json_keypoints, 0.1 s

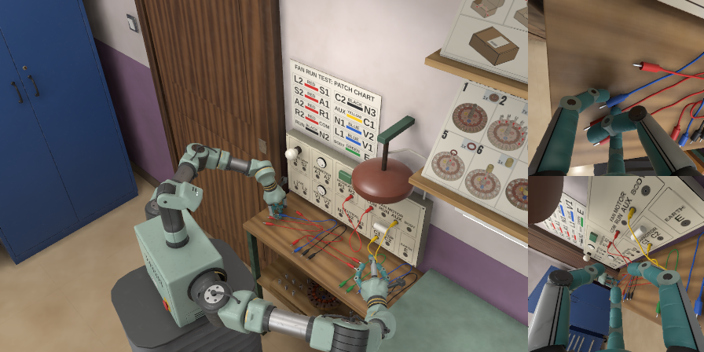R 579 -234 210, 55 84 0, 0 0 -100, 39, tips 0 -28 146, 24 14 146, -24 14 147. L 573 322 18, 21 -16 -96, 75 -60 26, 29, tips 0 -28 103, 17 -10 146, -17 -10 146. Base. Camera -242 -1092 1551, 36 69 -63, 85 -51 -7
{"right": {"points": [513.5, -334.2, 209.6, 579.1, -233.8, 239.2, 579.4, -233.9, 180.0], "thumb": [0.0, -27.6, 146.3], "index": [24.4, 13.6, 146.5], "middle": [-23.7, 13.6, 146.8]}, "left": {"points": [547.5, 341.7, 133.3, 591.0, 307.7, 24.1, 554.3, 337.0, 11.1], "thumb": [0.0, -28.0, 102.8], "index": [17.3, -9.5, 146.5], "middle": [-16.8, -9.6, 146.4]}, "base": [0.0, 0.0, 0.000]}

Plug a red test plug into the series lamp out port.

{"right": {"points": [513.6, -334.1, 209.4, 579.3, -233.7, 239.4, 579.5, -233.7, 179.8], "thumb": [0.0, -27.7, 146.3], "index": [24.1, 13.9, 146.2], "middle": [-23.7, 13.0, 146.2]}, "left": {"points": [546.7, 341.0, 137.0, 590.0, 307.1, 27.7, 553.7, 336.1, 14.9], "index": [17.1, -9.9, 146.8], "middle": [-16.7, -9.5, 146.9]}, "base": [0.1, 0.0, 0.000]}
